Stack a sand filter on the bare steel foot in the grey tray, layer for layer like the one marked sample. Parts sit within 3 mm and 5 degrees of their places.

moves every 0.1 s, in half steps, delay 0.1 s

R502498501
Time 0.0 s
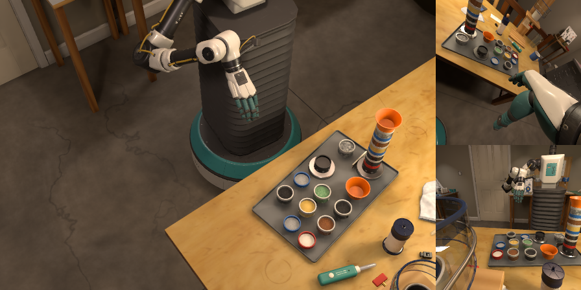C555 R511831523500600500548500412096t515488623i521606624m504606625r487607622l472604602e430815565

R502490501
R502474501e496476500
R504458502e498462504
R503450504e500452509
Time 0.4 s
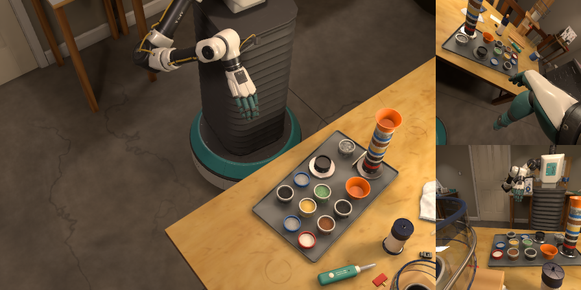C555 R511827523500600500548500412096t515488623i521606624m504606625r487607622l472604602e430811565

R503458504e498456513
R501472503e497468510
R502488501
hold
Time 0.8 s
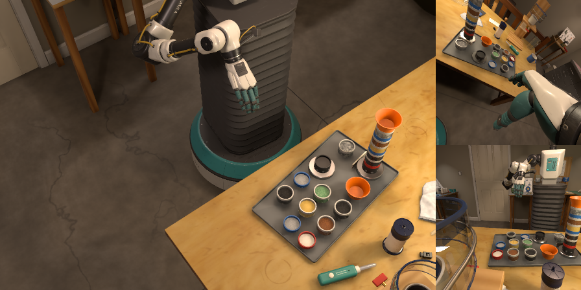C555 R511821523500600500548500412096t515488623i521606624m504606625r487607622l472604602e431806567

hold
hold
hold
hold
R504496502
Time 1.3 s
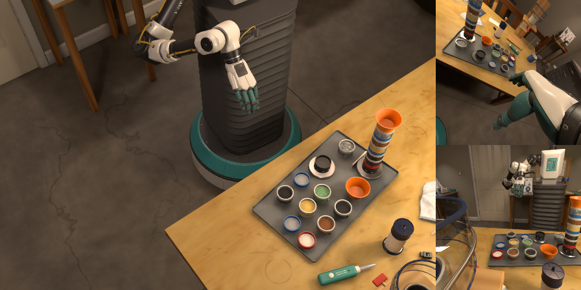C555 R511821523500600500548500412096t515488623i521606624m504606625r487607622l472604602e431806566

R505498503501500498500
R509498505505502494500
R512500508507504490500
R515498510512506486500
R519500512515506483500
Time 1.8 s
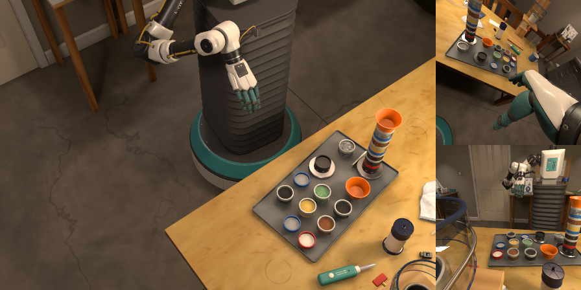C555 R514821525508599506546502411096t515488623i521606624m504606625r487607622l472604602e431806567

R523498512520508479500
R527496514523510473500
R528494516526514471500
R529490517530518468500
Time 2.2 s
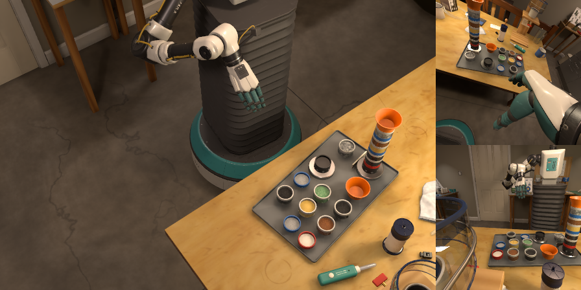C555 R519821528527594521540509409096t515488623i521606624m504606625r487607622l472604602e429805567

R530486515536520465500
R532482512540522462500
R532476507546526458500
R530468502550530456500
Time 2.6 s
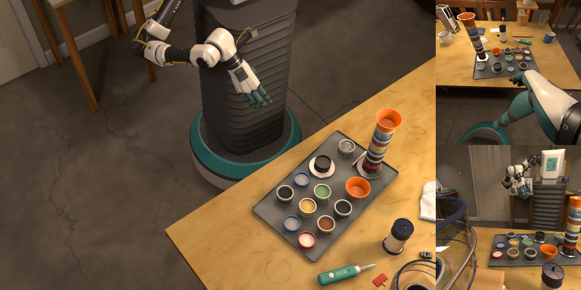C555 R526817530551578537531524408096t515488623i521606624m504606625r487607622l472604602e428805569

R525460495555534454500
R522456484559538454500
R516450472565542452500
R509448460568546450500
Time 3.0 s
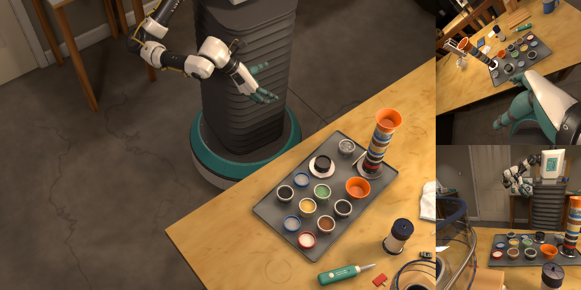C555 R531806526585532542519556420096t515488623i521606624m504606625r487607622l472604602e425803570

R500446444574550448500
R485448427577552447500
R471452411582556445500
R455460399585558444500
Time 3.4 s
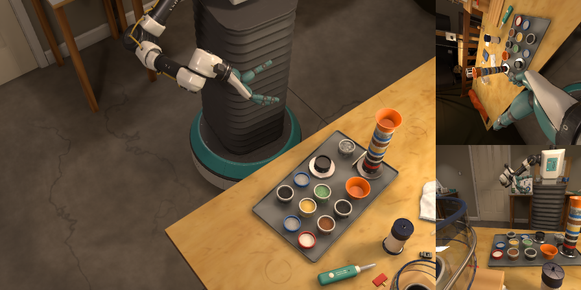C555 R529795512598487517520583447096t515488623i521606624m504606625r487607622l472604602e422801571

R439470386588560442500
R421484374590564438500
R402500371590566438500
R382518370589568436500
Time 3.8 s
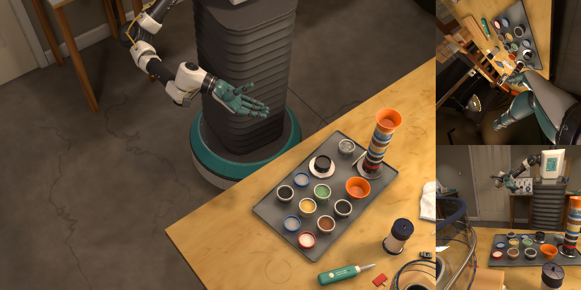C555 R512791485579457457544589490096t515488623i521606624m504606625r487607622l472604602e419799573

R364536374588570433500
R346554383587574430500
R334570399584576428500
R325582415579580426500
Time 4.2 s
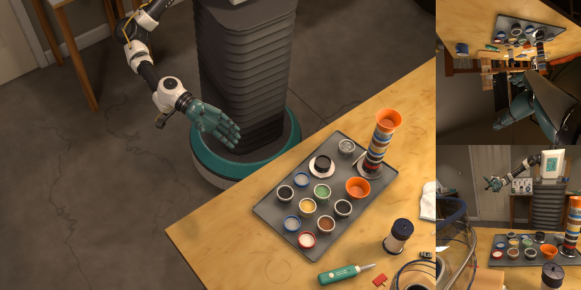C555 R475804457517479404585553504096t515488623i521606624m504606625r487607622l472604602e416796575

R343554429561574430500
R382498437536564438500
R419456443518556447500
R438454450516550452500
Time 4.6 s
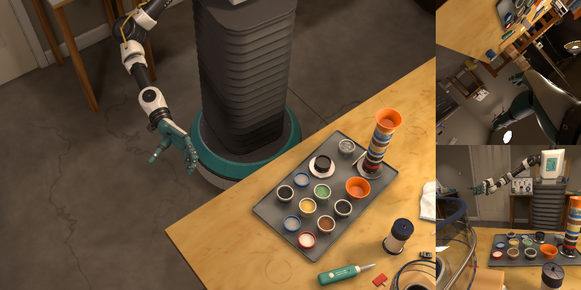C555 R451807445476505403595519477096t515488623i521606624m504606625r487607622l472604602e416795573

R448466460521544455500
R459480470525538455500
R470488480527532456500
R481498488528528458500
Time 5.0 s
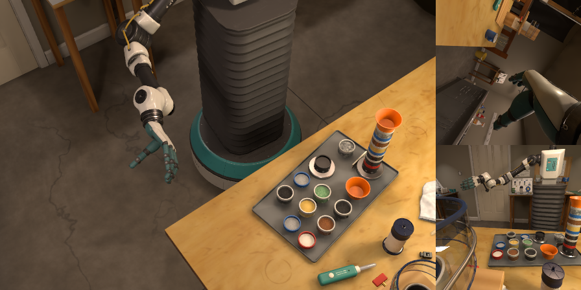C555 R440805439456532416588496453096t515488623i521606624m504606625r487607622l472604602e420795567

R496504495532522460500
R502512501533518461500
R504514506535516462500
R504518513536514465500
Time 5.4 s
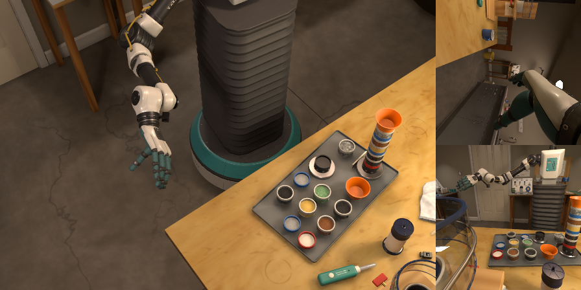C555 R439809439459562433578485439096t515488623i521606624m504606625r487607622l472604602e423794562

R511516517537510467500
R517512520536506469500
R511516523536508469500
R491526527537514472500
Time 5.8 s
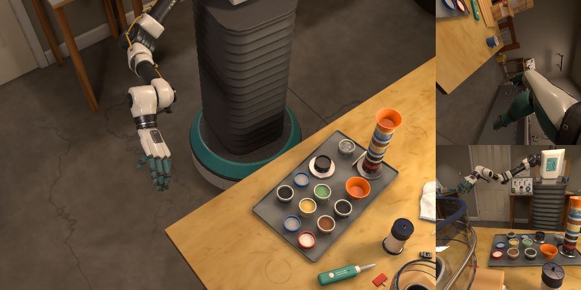C555 R442814443472584454570485430096t515488623i521606624m504606625r487607622l472604602e424791559

R477534531537518472500
R477528531536516473500
R484522532532514476500
R487514529529514479500
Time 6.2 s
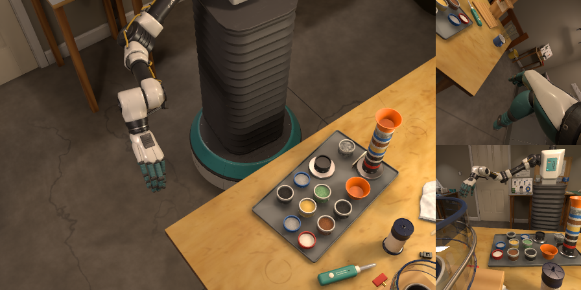C555 R438821451486597481559493419096t515488623i521606624m504606625r487607622l472604602e423788557

R493512528525512481500
R494506524520510483500
R495504522516508486500
R495500518514506489500
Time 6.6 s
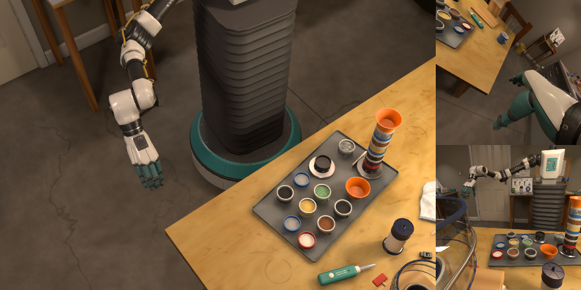C555 R437823455496600494553497415096t515488623i521606624m504606625r487607622l472604602e422785557

R499500515511504492500
R502498510507502495500
hold
hold
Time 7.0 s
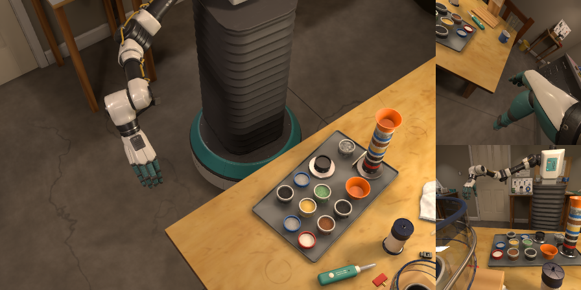C555 R437824457500600500551500414096t515488623i521606624m504606625r487607622l472604602e422785556

hold
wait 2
R502494505
hold
R502494505
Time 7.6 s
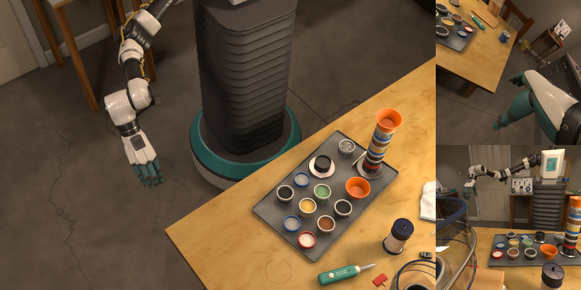C555 R437824457500600500551500414096t515488623i521606624m504606625r487607622l472604602e422784557

hold
hold
hold
B501499504
B502497514
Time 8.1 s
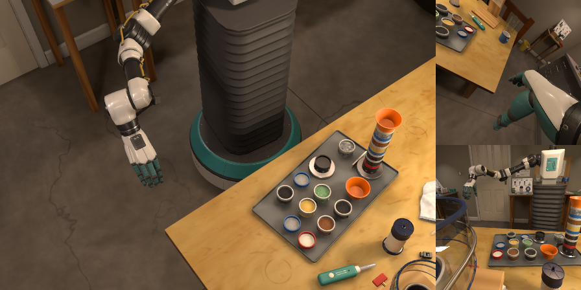C555 R438824457500600500552500414096t515488623i521606624m504606625r487607622l472604602e422784556

B504494527
B506491540
R503498499 B508488551
B510486561
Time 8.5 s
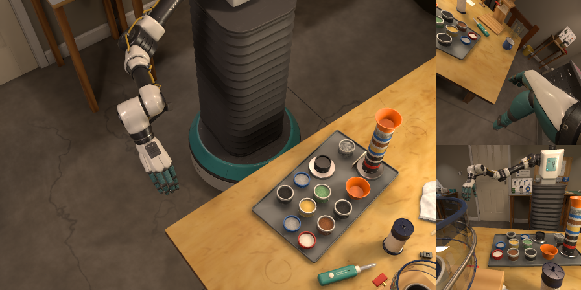C555 R456823446500600500561500421096t515488623i521606624m504606625r487607622l472604602e429784543

B511484568
B512483575
B512483577
B513483579
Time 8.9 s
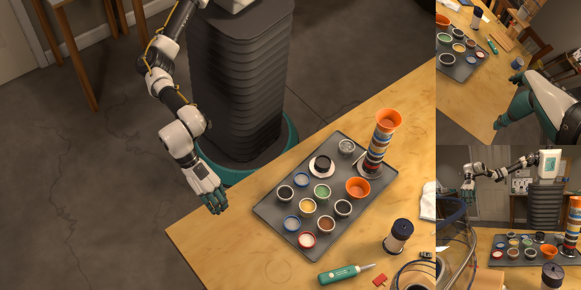C555 R499824428500600500578500437096t515488623i521606624m504606625r487607622l472604602e447784519

B513482578
B512483574
B511485569
B510487561
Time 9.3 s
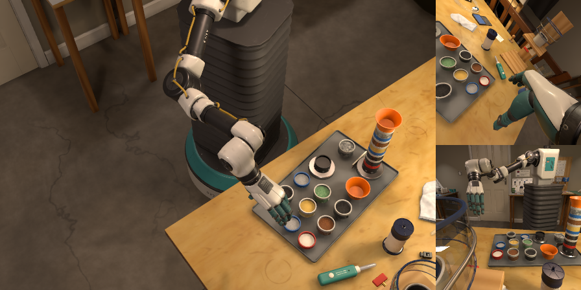C555 R535824422500600500588500453096t515488623i521606624m504606625r487607622l472604602e470784499

B508488551
B506491539
B504494526
B502497513
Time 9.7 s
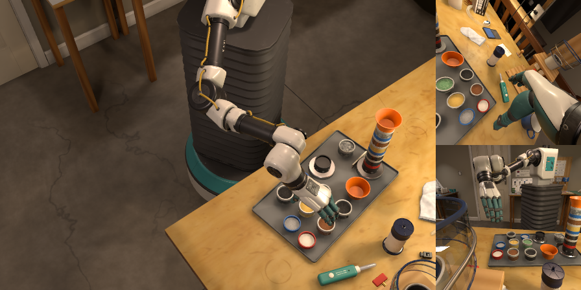C555 R560824421499600500594501465096t515488623i521606624m504606625r487607622l472604602e485784490

hold
hold
hold
hold
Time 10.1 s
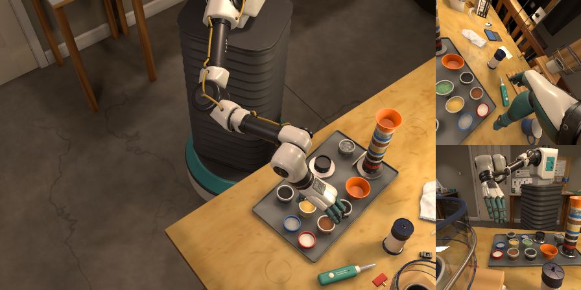C555 R560823422500600500594500465096t515488623i521606624m504606625r487607622l472604602e486784490

hold
hold
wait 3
Rr500497501
Ri501500500m501500500r500476499l501488505
